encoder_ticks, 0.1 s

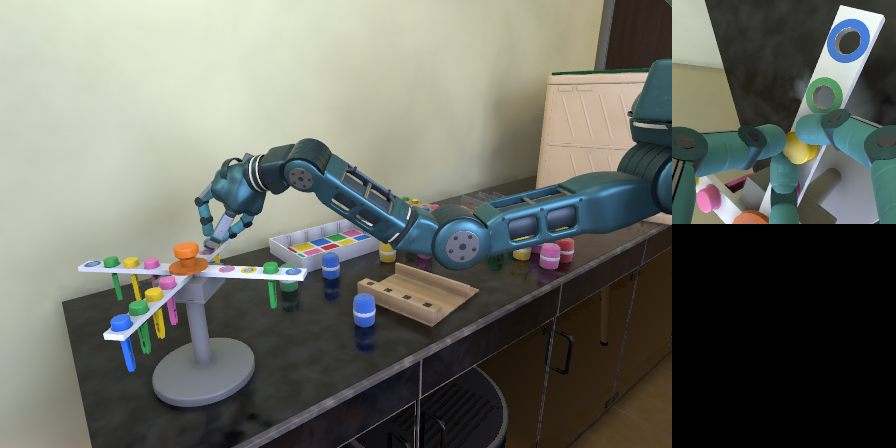R joints -66 69 57 -30 -52 -156, 457 649 216, 47 43 -77, -57 -52 -63, 12, tips 0 -8 146, 15 9 151, -16 9 151. Torso joints 375. Base. Camera -303 754 475, 86 -40 -32, -43 -90 -4
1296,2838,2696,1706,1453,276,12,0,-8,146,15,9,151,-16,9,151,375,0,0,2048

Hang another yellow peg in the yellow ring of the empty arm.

1296,2841,2693,1707,1451,276,12,0,-20,151,14,8,150,-15,8,150,375,0,0,2048
